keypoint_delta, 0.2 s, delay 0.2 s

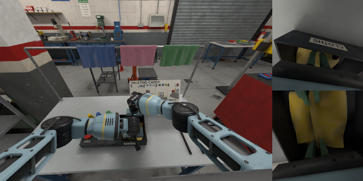R -12 628 411, 1 100 -7, -100 1 -5, 16. L -17 626 290, -1 98 20, -100 0 -6, 14. Base. Camera 1454, 0 62 79, 100 0 0

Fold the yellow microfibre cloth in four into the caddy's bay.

R500500500500500500500500500 L500500500495500500504500500 B500500500
